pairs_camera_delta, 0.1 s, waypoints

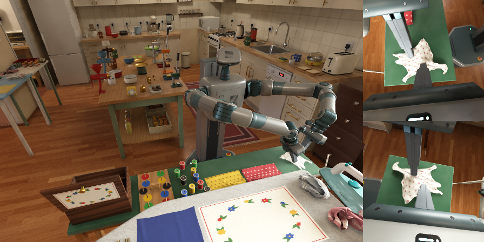R 650 223 1134, 44 69 57, 27 51 -82, 0. L 692 194 1177, -39 83 39, -28 -51 81, 0. Base. Camera 1633, -3 -84 -54

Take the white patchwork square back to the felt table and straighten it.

R: position x=-16 y=+3 z=+0 rotation rx=+0.0 ry=-0.4 rz=+0.0 grip=+1 | L: position x=+3 y=+2 z=+0 rotation rx=+0.0 ry=+0.1 rz=-0.1 | base forward=+0 left=+0 turn_left=+0.0
